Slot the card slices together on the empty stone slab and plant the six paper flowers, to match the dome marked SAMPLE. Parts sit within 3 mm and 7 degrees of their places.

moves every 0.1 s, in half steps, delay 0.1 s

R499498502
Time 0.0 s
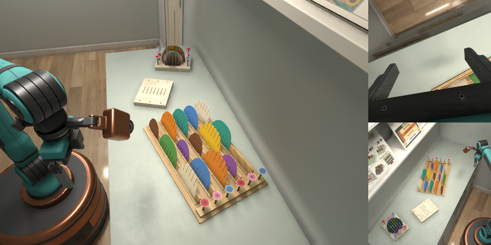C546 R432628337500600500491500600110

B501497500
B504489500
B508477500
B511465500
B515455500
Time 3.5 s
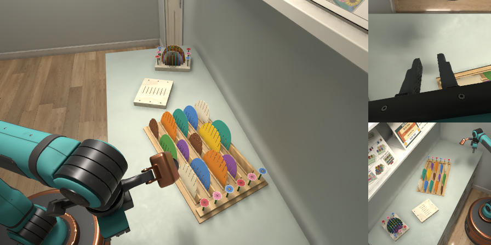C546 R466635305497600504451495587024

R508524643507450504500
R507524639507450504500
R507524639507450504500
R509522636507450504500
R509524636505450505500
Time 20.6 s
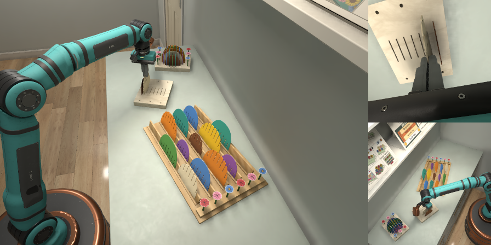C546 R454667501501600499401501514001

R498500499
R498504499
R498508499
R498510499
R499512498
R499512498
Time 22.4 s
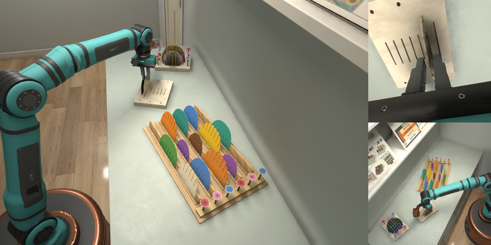C546 R455672501500600499401501514014

R497460497
R502426491500498500500
R509402479501494502500
R525398452502486506500
R542410423500478508500
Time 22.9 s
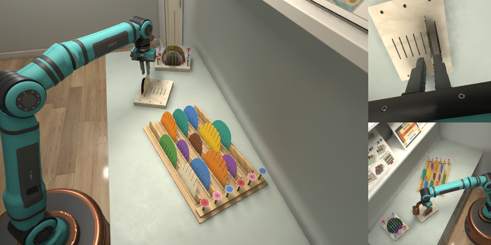C546 R455661500500600499401500512014

R558434396501472512500
R566458381499468513510
R570480374500466515500
R572492372497464513500
R573500369497464513500
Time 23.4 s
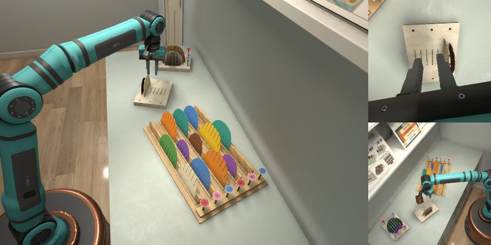C546 R467651479492600499401492492024

R574504371497464513500
R573508369496464516500
R571510370495464514500
R571516370493466514500
R566524373493468512500
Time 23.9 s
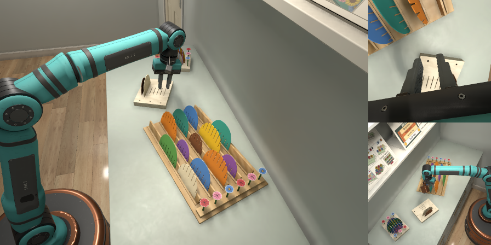C546 R482652453483598495407482467024

R555538384494472510500
R541552403494476508500
R522552432
R508544461
R499526482498498501500
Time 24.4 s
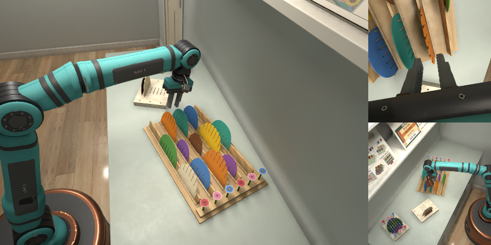C546 R492661434478597488415475453024

R498512492
hold
hold
hold
hold
R495514495
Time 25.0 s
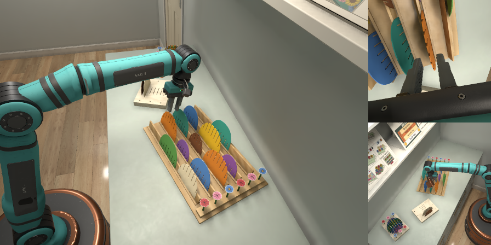C546 R492663432478597488416475453024

R492530494
R489542490
R489542490
R490534492
R492524494
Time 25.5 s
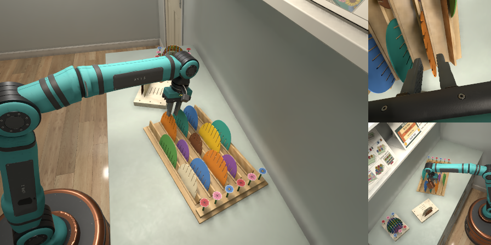C546 R491670431478597487416475453024

R495514497
hold
hold
hold
R498496499500500500476
